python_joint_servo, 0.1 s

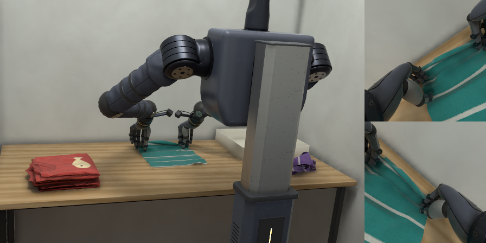R joints 50 7 -66 54 24 -48 46, 670 -21 17, 2 5 -100, 99 14 2, 0, tips 15 38 126, 22 52 126, 3 53 126, -13 47 122, -27 49 109. L joints 49 30 -70 74 26 -51 58, 644 170 26, 2 -4 -100, -100 -4 -2, 38, tips 15 -20 124, 21 -73 125, 4 -73 125, -12 -74 122, -28 -75 109. Torso joints 760. Base. Camera -1134 630 610, 91 -32 -24, -32 -95 7
right.servo_j([0.881, 0.128, -1.150, 0.937, 0.410, -0.842, 0.806])
right.gripper.move(0.000)
right.move_thumb(0.015, 0.038, 0.126)
right.move_index(0.022, 0.052, 0.126)
right.move_middle(0.003, 0.053, 0.126)
right.move_ring(-0.013, 0.047, 0.122)
right.move_little(-0.027, 0.049, 0.109)
left.servo_j([0.850, 0.525, -1.215, 1.293, 0.456, -0.897, 1.009])
left.gripper.move(0.038)
left.move_thumb(0.015, -0.020, 0.124)
left.move_index(0.021, -0.073, 0.125)
left.move_middle(0.004, -0.073, 0.125)
left.move_ring(-0.012, -0.074, 0.122)
left.move_little(-0.028, -0.075, 0.109)
torso.move(0.760)
base.move(0.000, 0.000, 0.000)

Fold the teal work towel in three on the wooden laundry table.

right.servo_j([0.880, 0.126, -1.150, 0.929, 0.411, -0.838, 0.804])
right.move_thumb(0.016, 0.057, 0.120)
right.move_index(0.020, 0.041, 0.122)
right.move_middle(0.004, 0.047, 0.123)
right.move_little(-0.027, 0.050, 0.109)
left.servo_j([0.852, 0.525, -1.214, 1.295, 0.458, -0.900, 1.008])
left.move_thumb(0.015, -0.019, 0.124)
left.move_middle(0.004, -0.074, 0.125)
left.move_ring(-0.013, -0.073, 0.122)
